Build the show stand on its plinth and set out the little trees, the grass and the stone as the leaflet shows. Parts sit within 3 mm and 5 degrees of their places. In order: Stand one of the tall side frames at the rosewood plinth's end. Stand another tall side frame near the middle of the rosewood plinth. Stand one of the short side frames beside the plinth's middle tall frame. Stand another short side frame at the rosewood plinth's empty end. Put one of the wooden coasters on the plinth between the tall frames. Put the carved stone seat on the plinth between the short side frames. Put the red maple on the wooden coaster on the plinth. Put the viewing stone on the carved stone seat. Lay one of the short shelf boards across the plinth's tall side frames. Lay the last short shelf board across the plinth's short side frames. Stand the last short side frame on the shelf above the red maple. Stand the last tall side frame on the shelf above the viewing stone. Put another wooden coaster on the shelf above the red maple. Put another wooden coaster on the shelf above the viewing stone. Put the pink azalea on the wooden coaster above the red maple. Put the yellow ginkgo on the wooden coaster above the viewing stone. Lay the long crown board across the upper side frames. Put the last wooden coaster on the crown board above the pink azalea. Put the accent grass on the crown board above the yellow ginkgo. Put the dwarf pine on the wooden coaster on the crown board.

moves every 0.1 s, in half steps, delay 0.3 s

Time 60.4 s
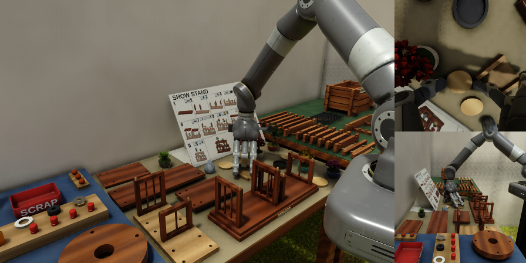C520 R543629506500600500483500401055t500459663i530625657m500538666r470624657e579489447

Rt500504495
R499504497t500504495m500496495
Rt500501500m500500501
R500498500t500501503i500497502m500496500r500499501
Ri500495504r500497502
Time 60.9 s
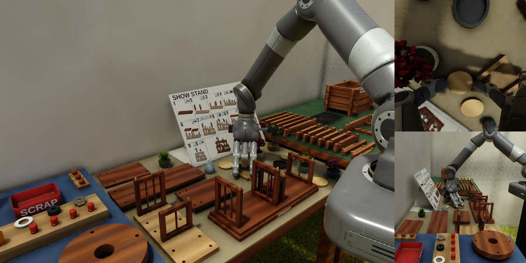C520 R543629506500600500483500401050t500462660i530625657m500535661r470624657e579489447

R500498500t500502501i500495505m500495497r500497503
R500498500t500503499m500495497
R500498500i500496503r500496503
R500494500t500504496i500499500m500495498r500497502
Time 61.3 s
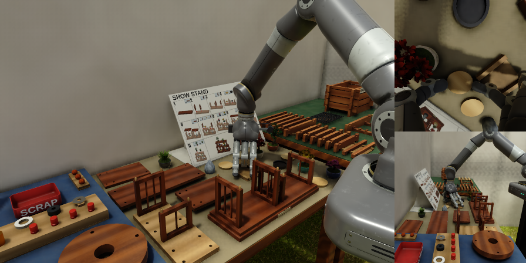C520 R543629506500600500483500401048t500462662i530621659m500533661r470622659e579489447

R500482500r500498502
R500464500t500505496i500504497m500494498r500497502
R500436500i500504497m500493498r500495504
R499414496m500492498r500498501
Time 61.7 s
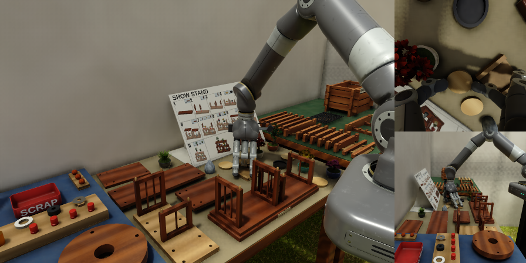C520 R543628506500600500483500401047t500463660i530615665m500533660r470618662e579488446

R496404473500492500500t500506498i500500499m500491497r500503498
R494404447500484500500i500499501m500490497r500505496
R490410423498478499500t500507498i500498501m500489496r500503497
R486418409498474499500i500494504m500488496r500501499
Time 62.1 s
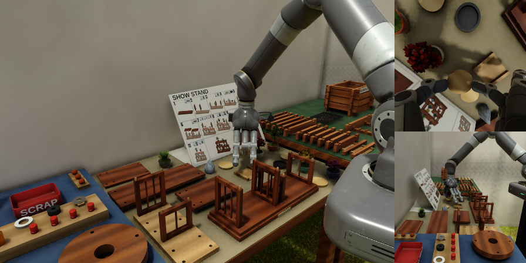C520 R543613505500600501484501401047t500463659i530618663m500533660r470611668e582477438

R486424403498472499500t500508497i500496503m500487495r500501499
R488428399498470499500
R486450390498468499500t500509497i500504497m500486495r500502499
R483474380496466499500t500510496i500502498m500485494r500502499
